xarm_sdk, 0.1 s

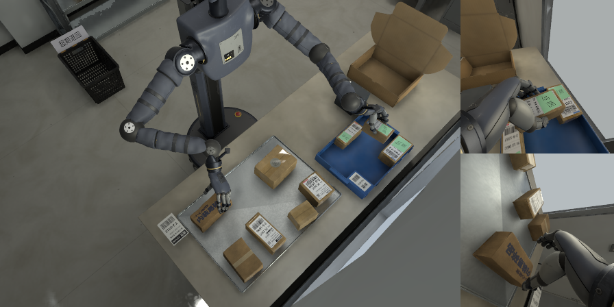R 496 -455 121, 4 -59 -80, 100 7 0, 92, tips 15 -7 124, 21 100 125, 4 100 125, -12 101 122, -28 99 105. L 747 275 156, 57 -2 -82, -2 -100 1, 50, tips 15 -14 124, 21 -80 125, 4 -79 125, -12 -79 122, -27 -83 109. Base. Camera 937 -700 1426, -38 29 -88, 68 73 -4
right.set_servo_cartesian([495.8, -454.7, 120.9, -179.7, 36.4, 94.2])
right.set_gripper_position(817)
right.move_thumb(14.9, -6.9, 124.2)
right.move_index(20.7, 100.3, 125.3)
right.move_middle(3.8, 100.5, 125.4)
right.move_ring(-12.3, 100.7, 122.0)
right.move_little(-27.6, 99.0, 105.1)
left.set_servo_cartesian([746.9, 274.9, 156.3, 179.1, -34.4, -0.4])
left.set_gripper_position(444)
left.move_thumb(15.0, -14.4, 124.3)
left.move_index(20.8, -79.8, 125.1)
left.move_middle(4.0, -79.3, 125.1)
left.move_ring(-12.0, -78.7, 121.8)
left.move_little(-27.1, -83.4, 109.4)
base.move(0.0, 0.0, 0.0)

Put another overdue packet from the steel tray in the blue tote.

right.set_servo_cartesian([490.3, -459.0, 109.2, -179.7, 36.1, 93.2])
right.set_gripper_position(850)
right.move_thumb(14.9, -10.5, 123.5)
right.move_index(20.7, 104.5, 124.6)
right.move_middle(3.9, 104.6, 125.1)
right.move_ring(-12.2, 105.1, 122.0)
right.move_little(-27.9, 103.7, 102.3)
left.set_servo_cartesian([750.0, 270.6, 136.6, 178.2, -34.1, -3.4])
left.set_gripper_position(312)
left.move_thumb(16.5, -41.3, 118.3)
left.move_index(21.0, -64.4, 122.9)
left.move_middle(4.4, -70.2, 122.7)
left.move_ring(-11.7, -75.5, 121.5)
